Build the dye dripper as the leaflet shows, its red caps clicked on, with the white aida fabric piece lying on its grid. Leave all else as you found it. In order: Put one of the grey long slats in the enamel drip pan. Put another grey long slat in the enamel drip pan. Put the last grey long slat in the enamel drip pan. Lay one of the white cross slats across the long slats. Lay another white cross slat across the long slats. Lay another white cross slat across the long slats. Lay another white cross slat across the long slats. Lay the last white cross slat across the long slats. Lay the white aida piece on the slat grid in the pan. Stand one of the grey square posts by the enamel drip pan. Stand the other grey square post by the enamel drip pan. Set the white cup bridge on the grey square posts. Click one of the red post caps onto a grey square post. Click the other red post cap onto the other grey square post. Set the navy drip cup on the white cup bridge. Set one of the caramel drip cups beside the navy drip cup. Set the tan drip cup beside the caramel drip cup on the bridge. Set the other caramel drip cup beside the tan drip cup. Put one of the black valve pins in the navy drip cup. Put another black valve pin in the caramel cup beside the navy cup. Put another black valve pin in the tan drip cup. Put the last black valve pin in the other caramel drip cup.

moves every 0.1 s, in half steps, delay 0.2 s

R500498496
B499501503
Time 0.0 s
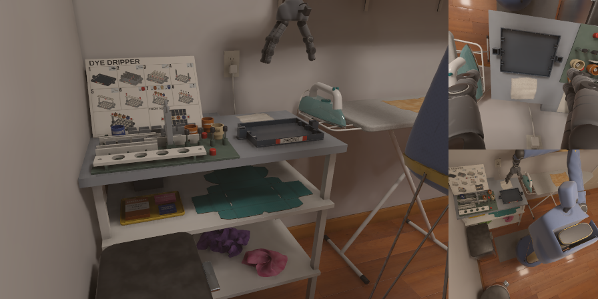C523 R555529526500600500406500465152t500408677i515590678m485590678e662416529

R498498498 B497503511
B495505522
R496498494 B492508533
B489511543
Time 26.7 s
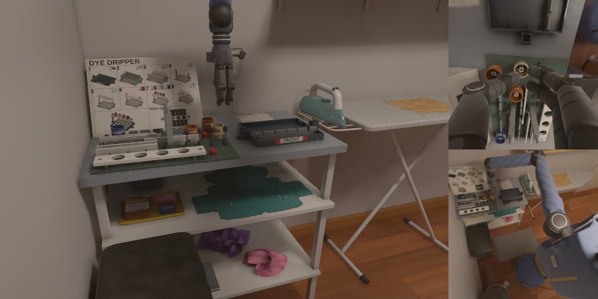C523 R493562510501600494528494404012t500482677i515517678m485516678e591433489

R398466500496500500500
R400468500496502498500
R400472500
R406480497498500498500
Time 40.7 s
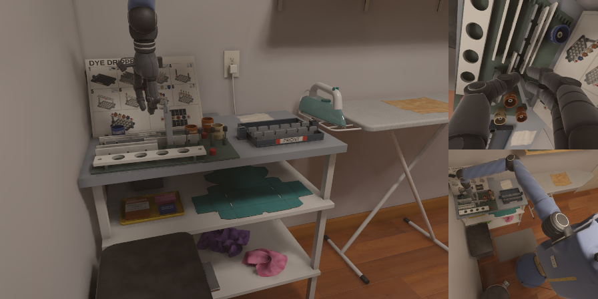C523 R437565489492597521450478584009t500483677i515515678m485516678e544437474

R498514496500508504500
R500506496500504502500
R498506494500504502500e481516485
R496508496500504502500e483522487
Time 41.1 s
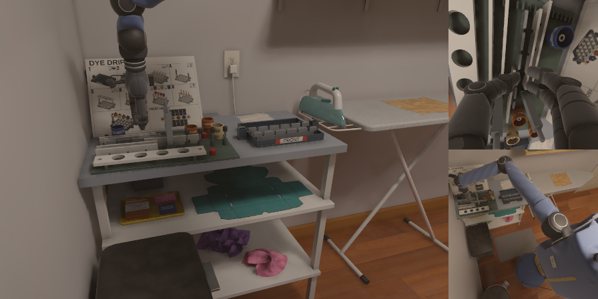C523 R431576487493597522465477591009t500483677i515515678m485516678e534437468

R500510500500504500500e487526489
R498508496500504502500e487528491
R498508496500504502500e489526491
R498506498500504502500e485526489
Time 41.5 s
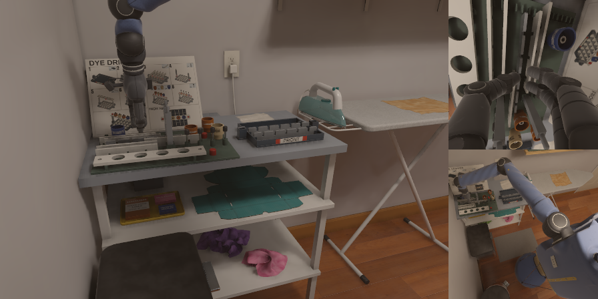C523 R430578486493597522468476592009t500483677i515515678m485516678e532440467

R496508496500506502500e483532487
R498512496500506500500e489536487
R500512496500504500500e485534487
Re491522490
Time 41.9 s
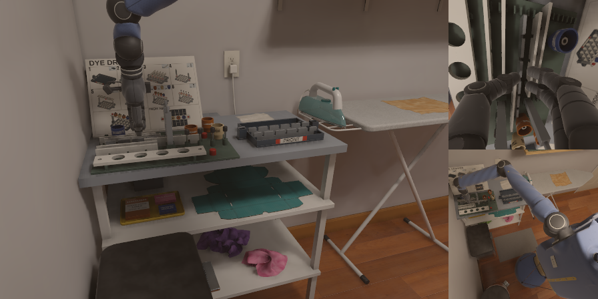C523 R428581486493597523472476593009t500483677i515515678m485516678e532444467

hold
hold
R502494498
R500498498m500499500
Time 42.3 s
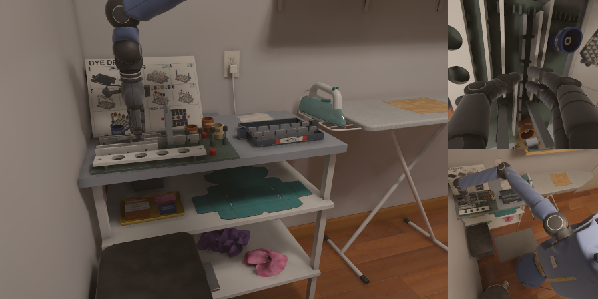C523 R428583486493597523474476593009t500483677i515515678m485516678e532448466

R498504498498500498500
R498510500496500498500
R500514500
R502514500
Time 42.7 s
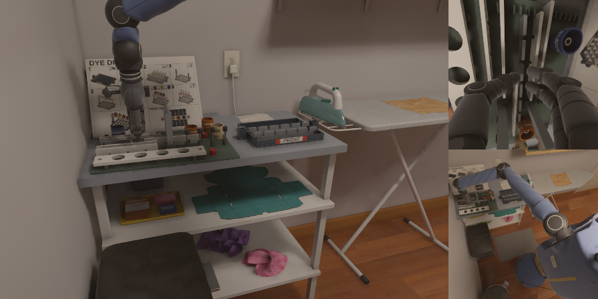C523 R427584486494597522474477594009t500483677i515515678m485515678e531449465

R504510498
R504504498
hold
hold
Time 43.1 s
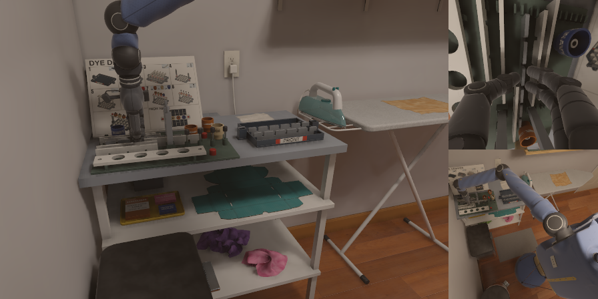C523 R427587486494598521473478594009t500483677i515515678m485515678e529450464

hold
hold
R504496500
R506496500
hold
